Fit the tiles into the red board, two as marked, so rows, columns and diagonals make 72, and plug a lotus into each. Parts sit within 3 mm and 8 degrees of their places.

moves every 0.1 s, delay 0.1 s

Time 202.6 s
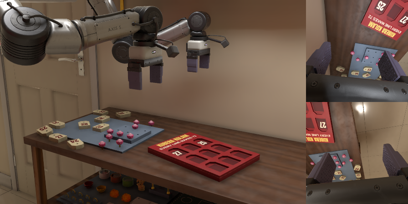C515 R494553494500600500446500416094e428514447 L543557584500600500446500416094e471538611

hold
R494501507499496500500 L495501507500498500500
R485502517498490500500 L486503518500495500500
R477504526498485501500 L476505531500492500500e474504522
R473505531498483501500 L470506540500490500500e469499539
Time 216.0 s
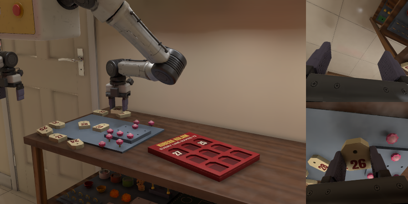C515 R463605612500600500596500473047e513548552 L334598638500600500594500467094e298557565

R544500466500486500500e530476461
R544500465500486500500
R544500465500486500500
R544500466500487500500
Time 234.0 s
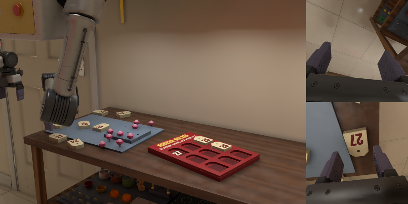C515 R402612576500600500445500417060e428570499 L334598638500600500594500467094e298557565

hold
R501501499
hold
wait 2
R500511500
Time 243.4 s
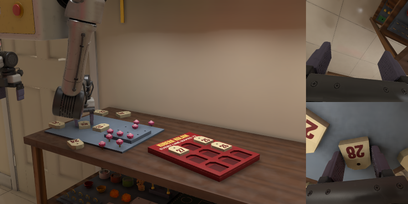C515 R423620609500600500404500473050e429574528 L334598638500600500594500467094e298557565

hold
hold
hold
R501486499500499500500
R503472497
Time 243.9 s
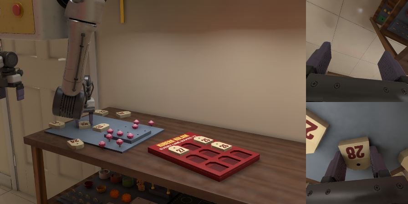C515 R423618609500600500404500472047e429574528 L334598638500600500594500467094e298557565

R513466490500498500500e496499493
R526468482499496500500e496499486
R536480473499495500490e497499480
R542493469500495500500e497499476
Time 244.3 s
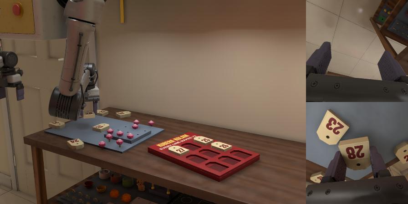C515 R433605602500600500405500467047e428573522 L334598638500600500594500467094e298557565

R544499467500496500500e502499474
R545500467500496500500
R545501468499496499500
R545501468499496499500e528501473
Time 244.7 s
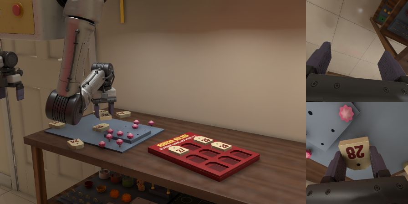C515 R453605588500600500408500461047e433573510 L334598638500600500594500467094e298557565

R544500468500495500500e529499473
R545500468500495500500e528497473
R544500468500496500500e534495471
R544500468500496500500e536493470
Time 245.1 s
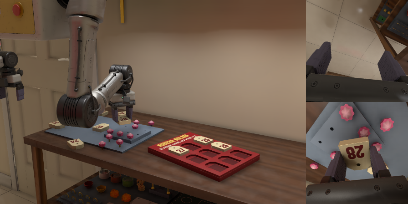C515 R470605576499600500410499456047e442573501 L334598638500600500594500467094e298557565

R545500468500496499500e532490472
R544500468500496500500e527489473
R543500468500496500500e525487475
R544500468499496500500e524486476
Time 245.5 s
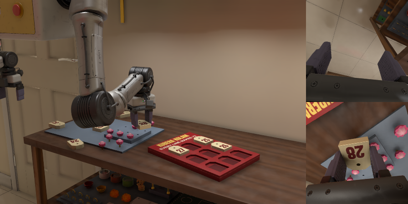C515 R492605561499600500414500450047e459567486 L334598638500600500594500467094e298557565

R544500468500495499500e524485477
R544500468500495499500e523485478
R544500468500496500500e522484480
R544500468500496500500e522483483
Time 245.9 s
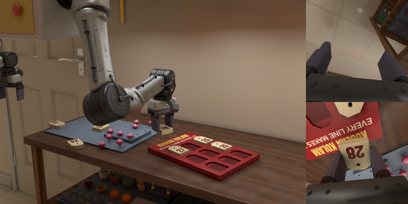C515 R509605549500600500417500444047e467562479 L334598638500600500594500467094e298557565

R544500468500496500500e521484484
R544500468500496500500e521484486
R544500468499496499500
R544500468499496499500
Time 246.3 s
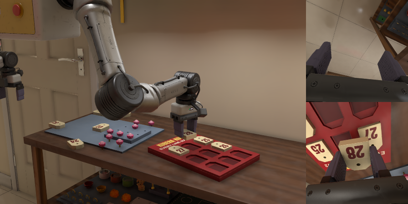C515 R529605535499600500421500439047e477555472 L334598638500600500594500467094e298557565

R544501469500496500500
R544503469500495500500
R542510470500495499500
R538516472500496499500
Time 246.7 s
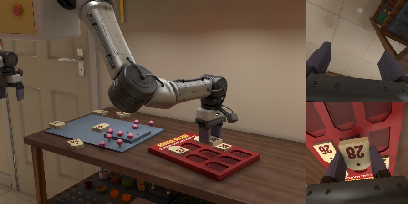C515 R551608520499600500426500433047e488548469 L334598638500600500594500467094e298557565

R529519478
R520517485500499500500
R509511494500499500500
hold
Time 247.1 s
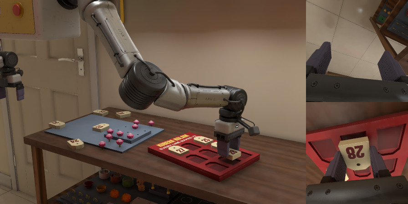C515 R560614513499600500427500431047e492548472 L334598638500600500594500467094e298557565

R500500500
hold
R500500500
R499505501
R499509501
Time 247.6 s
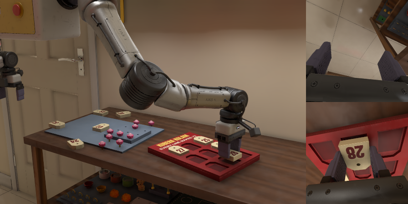C515 R560615513500600500428500431047e493548473 L334598638500600500594500467094e298557565

R499510501
R500509500500500500510
R500506500500500500508
R500503500
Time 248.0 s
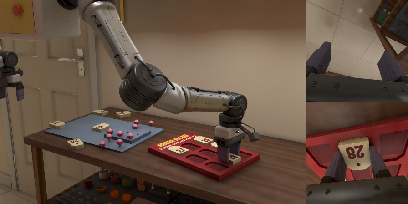C515 R560618513499600500428500431047e492549474 L334598638500600500594500467094e298557565

hold
hold
hold
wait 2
R498487500500497500500e502492492
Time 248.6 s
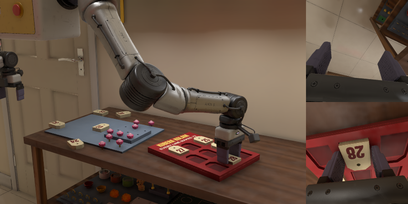C515 R560619513499600500428500431055e492549474 L334598638500600500594500467094e298557565

R494475502500492500505
R481472506500483500500
R465478512500474500500
R454488516500470501500
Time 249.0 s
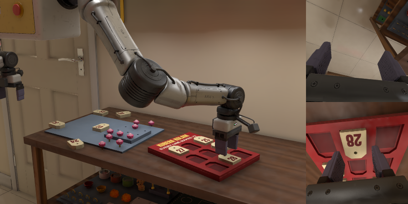C515 R557611514500600500438500422056e492545468 L334598638500600500594500467094e298557565

R450497517500469501500
R450500517500469500500
R449500518500468500500
R449501518500469501500e497489489
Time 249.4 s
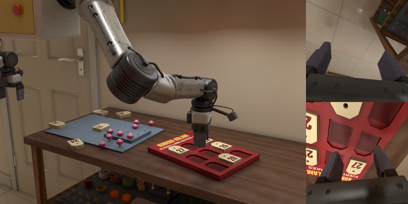C515 R536607521500600499479499402060e486540460 L334598638500600500594500467094e298557565

R450501518500469501500e501489491
R451500517501469500500
R450500517500469500500
R450500517500469501500
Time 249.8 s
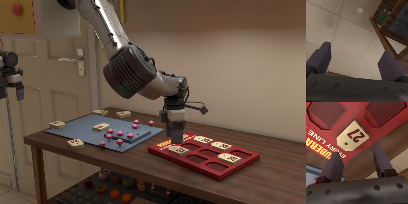C515 R511607529500600500532499405060e486535456 L334598638500600500594500467094e298557565

R451500518500470501500
R451500518500470500500
R450500518500469500500
R450500517501469501500
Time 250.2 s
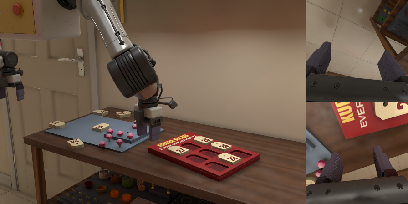C515 R489607537501600499572499430060e488538460 L334598638500600500594500467094e298557565

R451500517500470501500
R451500517500470500500
R450500518500470500500
R450500517500470501500
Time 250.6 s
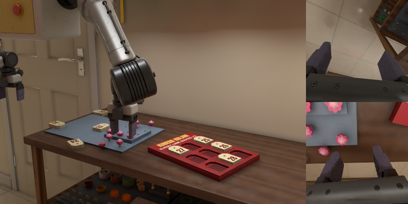C515 R467607544501600500595499470060e485548467 L334598638500600500594500467094e298557565

R451500518500469501500
R451500518500469500500
R450501517500470500500
R451504516500470501500
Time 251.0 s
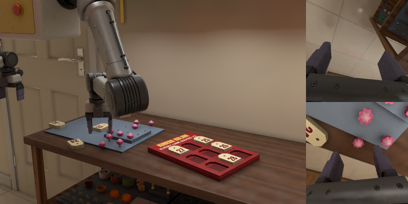C515 R445607551501600500599499517060e478559479 L334598638500600500594500467094e298557565

R454507516500472501500
R464509513500479501500
R475511509500488500500
R488508504500495500500
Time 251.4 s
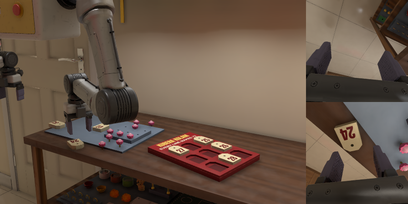C515 R428610557500600500587500549060e473566488 L334598638500600500594500467094e298557565

hold
hold
hold
R500511500
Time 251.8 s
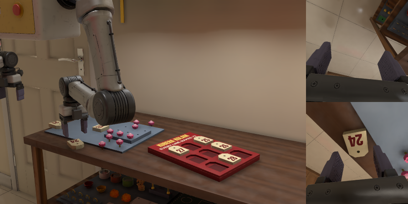C515 R425612558501600500584500553060e471567490 L334598638500600500594500467094e298557565

R500522500
R501523500
R501518500500500500479
R501511500
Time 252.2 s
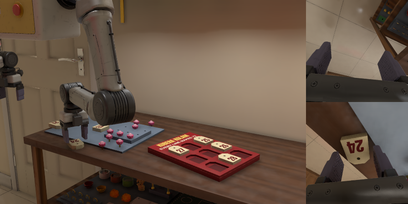C515 R425619558500600500585500553060e471567490 L334598638500600500594500467094e298557565

R500505500
hold
hold
hold
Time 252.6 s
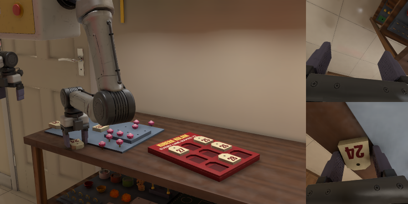C515 R425622558500600500585500553049e471567491 L334598638500600500594500467094e298557565

hold
hold
hold
R501486500500504500500
R504471499500509500500
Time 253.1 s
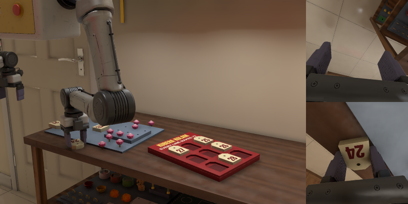C515 R425620558500600500586500551047e470567490 L334598638500600500594500467094e298557565

R513464496500519500500
R524464493500529500500
R537475490500533500500
R546489487500533500500
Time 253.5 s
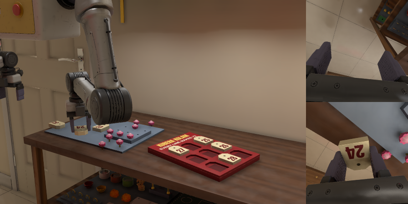C515 R435606555500600500599500516047e470563481 L334598638500600500594500467094e298557565

R551497486500533500500
R551500486500533500500
R550500487500533499500
R550500487500533499500
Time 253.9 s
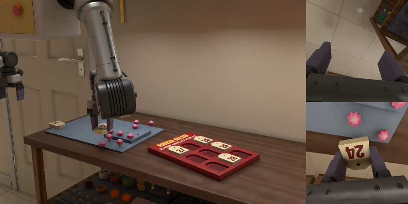C515 R458605550500600500594500466047e475554470 L334598638500600500594500467094e298557565

R550500487500533500500
R550501487500533500500
R550500487499533499500
R550500487499533499500
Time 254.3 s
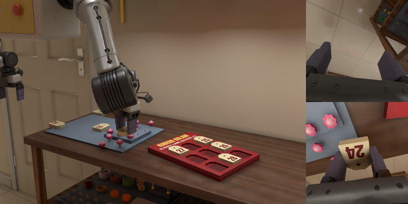C515 R480605544500600500565500424047e475549463 L334598638500600500594500467094e298557565

R550500487500533500500
R550500486500533500500
R550500486500533499500
R550500487500533499500
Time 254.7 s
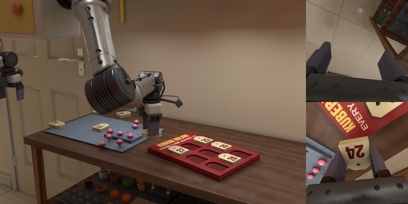C515 R499605539499600500526500403047e472549463 L334598638500600500594500467094e298557565

R550500488500533500500
R551500488500533500500
R551501487499533500500
R550504487499532499500e512511519
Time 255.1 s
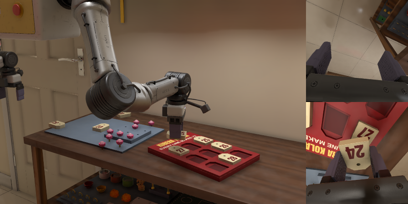C515 R524605533499600500469500405047e473555470 L334598638500600500594500467094e298557565

R547511488500532499500
R544517489500531499500
R534519491500523500500
R524517494499514500500
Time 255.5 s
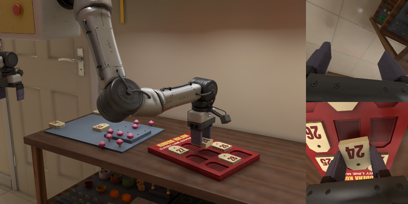C515 R543612528499600501432500427047e478560480 L334598638500600500594500467094e298557565

R513511497499506499500
hold
hold
hold
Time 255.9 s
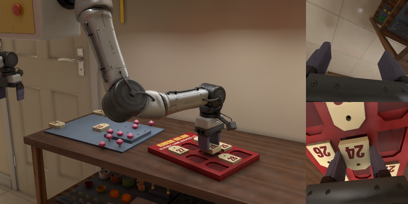C515 R546615528500600500428500431047e479561482 L334598638500600500594500467094e298557565

hold
hold
R500504500
R500509501
R500510501499500500500
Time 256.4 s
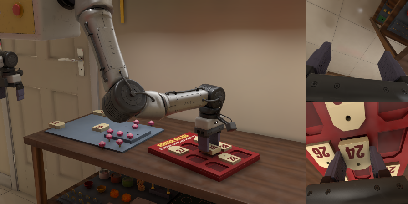C515 R546616528500600500428500431047e479561482 L334598638500600500594500467094e298557565

R500509501499500500510
R500506500500500500508
hold
hold
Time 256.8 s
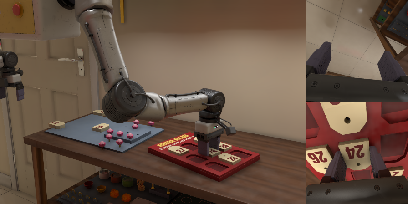C515 R546619528500600499428499431050e479562483 L334598638500600500594500467094e298557565

R500501500
hold
hold
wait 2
R499485502500499500500
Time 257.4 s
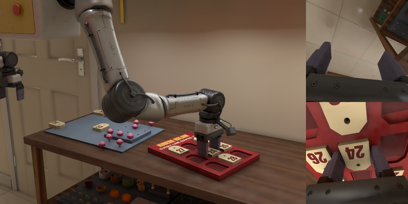C515 R546619528500600499428499431055e479562483 L334598638500600500594500467094e298557565

R496472506500496500500
R487472519500492500500
R477479534500488500500
R471489544500486501500e502504508
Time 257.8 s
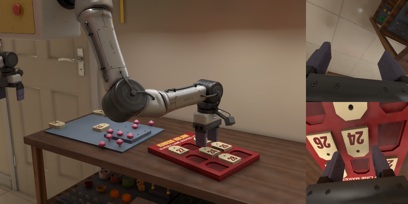C515 R543610532500600500432500426055e479561482 L334598638500600500594500467094e298557565

R469497546500486501500
R469500546500486500500
R469500546500486500500
R469500546500486500500
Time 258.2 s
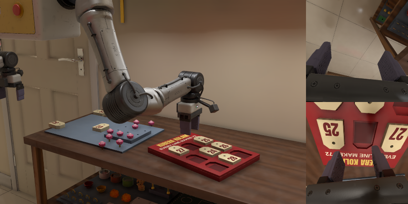C515 R530607551500600499450499414055e479563487 L334598638500600500594500467094e298557565

R469500547501486500500
R469500546501486501500
R469500546500486501500
R469500546500486500500
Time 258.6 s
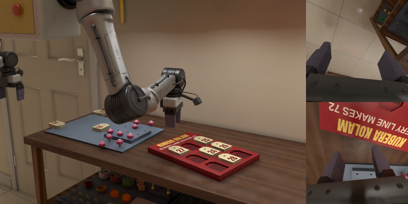C515 R514607574500600500472500404055e479569502 L334598638500600500594500467094e298557565

R469500546500486500500
R469500546500486500500e502506535
R469500546501486500500
R469500546501486500500
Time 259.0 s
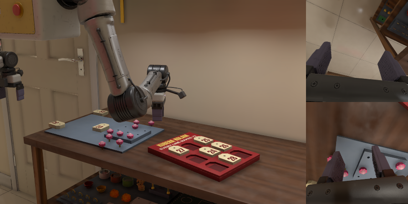C515 R500607594501600499493499400055e479572518 L334598638500600500594500467094e298557565

R468500546500486501500
R469500546500486501500
R470500546500486500500
R469500546501486500500
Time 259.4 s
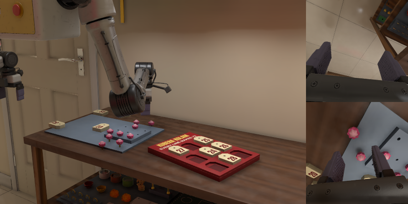C515 R488608611500600499512499401055e477573531 L334598638500600500594500467094e298557565

R469500546501486500500
R468500546500486500500
R469500546500486500500
R469502545501486500500e491487543
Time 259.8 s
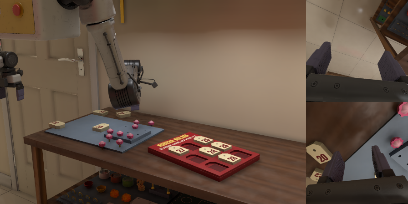C515 R474608631500600499533499406055e473570550 L334598638500600500594500467094e298557565

R471505543501487501500e491485541
R478509534500490501500
R484511523500494500500
R492508511
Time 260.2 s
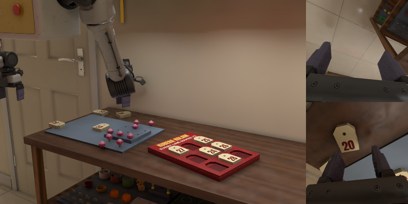C515 R461610650500600500550500414055e468564568 L334598638500600500594500467094e298557565

hold
R501500500
hold
R500502500
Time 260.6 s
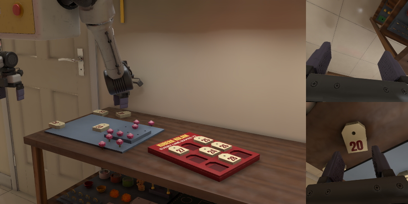C515 R459612652500600500552499415055e466563571 L334598638500600500594500467094e298557565

R500511500
R500521500
R499523500
R499518500500500500484
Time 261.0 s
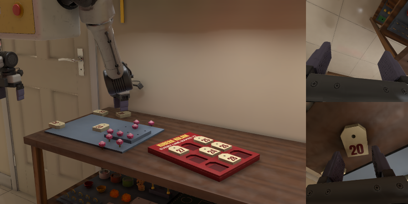C515 R459617652500600500552500415055e466563571 L334598638500600500594500467094e298557565

R500511500
R501505500
hold
hold
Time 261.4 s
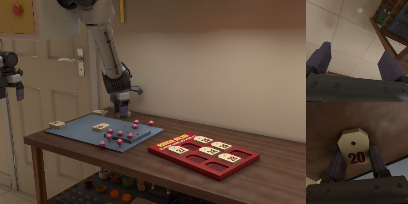C515 R459622652500600500552500415047e464563572 L334598638500600500594500467094e298557565

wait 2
R501487499501498500490
R502473497501495500500
R507464489500489500500
R513463480499484500500
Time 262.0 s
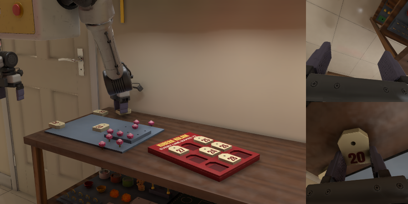C515 R460614651500600501557501418047e468564569 L334598638500600500594500467094e298557565

R521474468499482500500
R526489459499481500500e534506463
R528497455499481500500
R529500455499481500500
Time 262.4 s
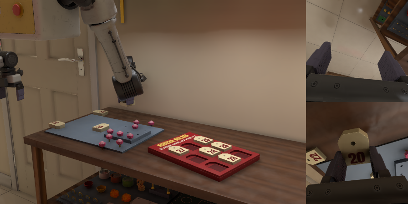C515 R468605640500600501575500434047e478566558 L334598638500600500594500467094e298557565

R529501456500481501500
R528501456500482501500
R528500456499482500500
R528500456500481500500
